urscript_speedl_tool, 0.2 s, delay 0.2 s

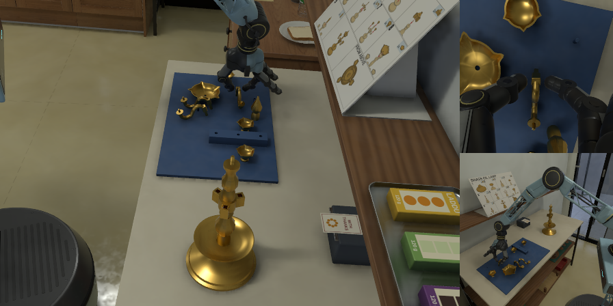R 97 846 1326, -4 95 30, 99 0 13, 25, tips 0 -26 175, 30 121 160, 0 22 177, -30 124 158. Camera 906, 5 65 76, 100 -8 0

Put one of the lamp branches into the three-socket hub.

speedl(in_tool([0.000, 0.000, 0.000, 0.00, 0.00, 0.00]), a=5)
rq_move(203)
set_thumb([0.000, 0.000, 0.000])
set_index([0.000, 0.000, 0.000])
set_middle([0.000, 0.000, 0.000])
set_ring([0.000, 0.000, 0.000])
